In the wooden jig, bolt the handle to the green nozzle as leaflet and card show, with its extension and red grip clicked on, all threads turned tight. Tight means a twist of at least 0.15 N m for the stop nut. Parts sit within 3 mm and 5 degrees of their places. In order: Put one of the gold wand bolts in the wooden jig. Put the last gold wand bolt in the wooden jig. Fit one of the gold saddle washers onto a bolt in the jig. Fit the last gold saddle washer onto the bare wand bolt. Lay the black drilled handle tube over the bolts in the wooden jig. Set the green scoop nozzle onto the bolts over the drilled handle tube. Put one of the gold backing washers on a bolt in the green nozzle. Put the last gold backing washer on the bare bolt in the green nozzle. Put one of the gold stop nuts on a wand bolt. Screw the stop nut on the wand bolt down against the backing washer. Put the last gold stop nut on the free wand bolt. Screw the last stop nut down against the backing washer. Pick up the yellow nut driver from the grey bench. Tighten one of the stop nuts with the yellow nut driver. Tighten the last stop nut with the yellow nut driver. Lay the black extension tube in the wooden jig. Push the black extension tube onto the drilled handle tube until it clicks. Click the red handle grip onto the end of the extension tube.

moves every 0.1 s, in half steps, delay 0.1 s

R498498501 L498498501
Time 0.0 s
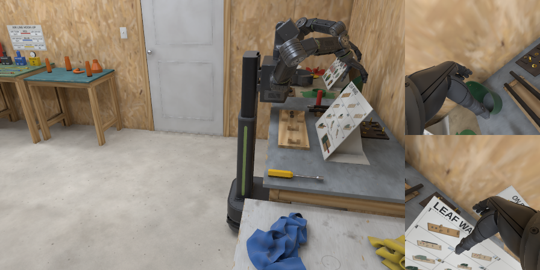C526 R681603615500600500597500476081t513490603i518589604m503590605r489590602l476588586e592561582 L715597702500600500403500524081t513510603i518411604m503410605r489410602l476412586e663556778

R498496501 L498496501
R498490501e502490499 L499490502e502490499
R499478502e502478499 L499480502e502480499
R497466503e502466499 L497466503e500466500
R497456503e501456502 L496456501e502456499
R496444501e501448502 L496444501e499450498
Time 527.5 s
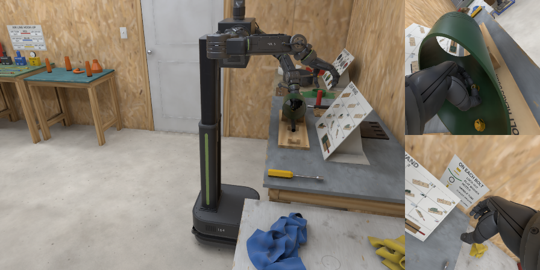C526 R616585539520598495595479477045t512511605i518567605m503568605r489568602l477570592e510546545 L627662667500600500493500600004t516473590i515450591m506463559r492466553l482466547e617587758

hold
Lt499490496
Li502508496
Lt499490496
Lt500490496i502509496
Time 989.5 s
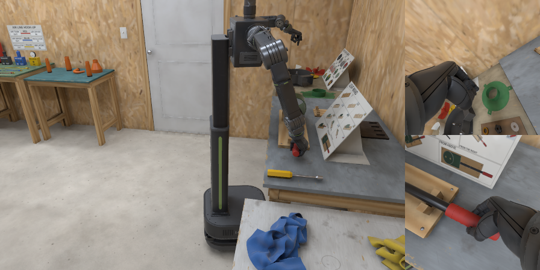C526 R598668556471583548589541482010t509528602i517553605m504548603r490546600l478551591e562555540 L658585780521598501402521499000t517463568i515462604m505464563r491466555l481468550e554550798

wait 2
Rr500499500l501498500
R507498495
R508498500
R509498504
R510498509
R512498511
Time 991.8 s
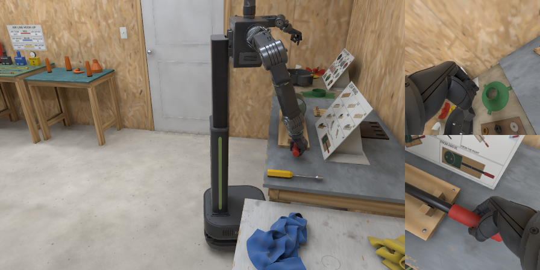C526 R599669558472584547589541480007t505529601i516551605m504546602r490543601l477550591e562554539 L658584779521598501402521499000t517463568i515462604m505464563r491466555l481468550e554550798

R512496503
R510496500r500501500
R511496496
R510496494
R510498492r500499500
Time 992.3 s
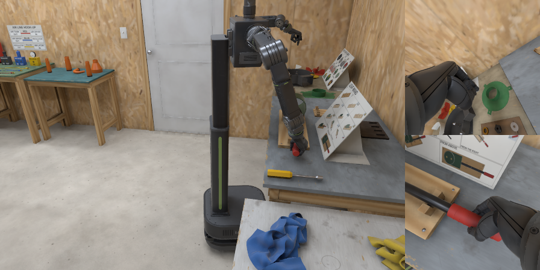C526 R598668558472584547589541481007t507529602i517551605m504545602r490544601l478550591e562555540 L658585780521598501402521499000t517463568i515462604m505464563r491466555l481468550e554550798

R509498490
R509498486
R508496483500500500500t509535479r500501500
hold
hold
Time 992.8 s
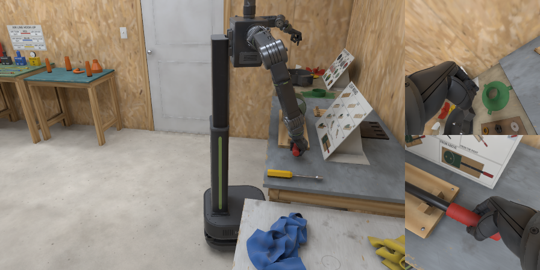C526 R598668557472583547589541481006t510529602i518551605m504545602r490543601l478550591e562555540 L658585780521598501402521499000t517463568i515462604m505464563r491466555l481468550e554550798

Rr500499500
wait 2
R509498488t508535479r500501500
R510498492
R511498496
R513498499
R514498503r500498499
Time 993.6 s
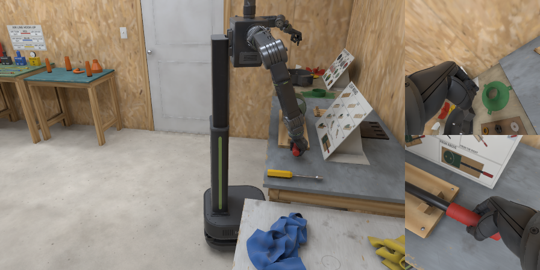C526 R598668557472584547589541481006t510529602i518551605m504545602r490544601l478550591e562555540 L658585780521598501402521499000t517463568i515462604m505464563r491466555l481468550e554550798

R513498505
R514498509
R516500512
R517500516500500500500
R516500518r500501501l500499500
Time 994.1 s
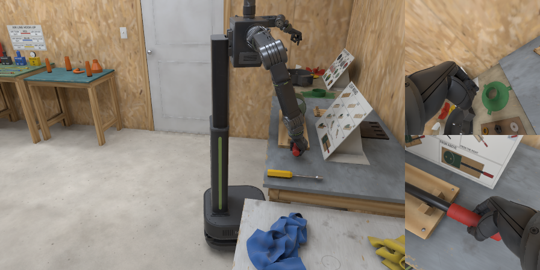C526 R598668557472584547589541480006t508529602i517551605m504544602r490542600l477550591e562555539 L658584779521598501402521499000t517463568i515462604m505464563r491466555l481468550e554550798

R518500521500500500500
R519500525
R519500525
Rr500501500l501498500
hold
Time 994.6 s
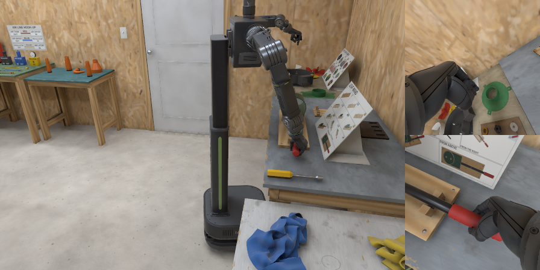C526 R599669558473584547589540479005t505530601i517550604m504544602r490543601l476550592e562554539 L657584779522598501402522499000t517463568i515462604m505464563r491466555l481468550e554550798

hold
Rt512534480r500499500l502497499
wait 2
R516498518r500501500
R515498514
R516498512
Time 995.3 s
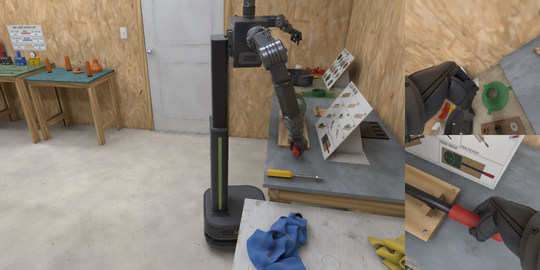C526 R599669559473584547589541479005t504530601i516550604m504544602r490543601l476549591e562554539 L657584779521598501402521499000t517463568i515462604m505464563r491466555l481468550e554550798

R515498507r500499500
R515500506
R514500503
R512500501r500501500l501499500
R513498497
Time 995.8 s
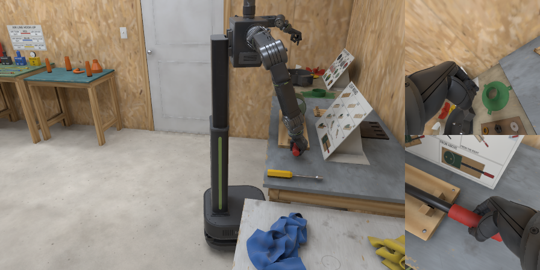C526 R599669558473584547589541480005t506530601i517550604m504544602r490543601l476549591e562555540 L657584780521598501402521499000t517463568i515462604m505464563r491466555l481468550e554550798

R513498495
R512500492
R510500490r500498499l500498500
R511498488
R510498484
